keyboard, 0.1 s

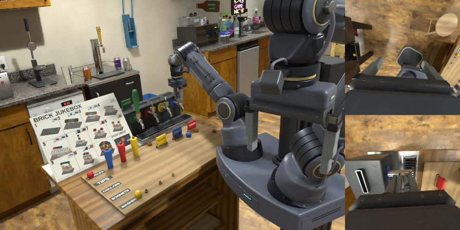R -7 530 1562, 1 100 1, 73 0 -69, 29. L 167 245 397, 0 100 0, -73 0 69, 110. Base. Camera 674, -3 38 93, 100 8 0

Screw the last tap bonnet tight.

R> e12 x9
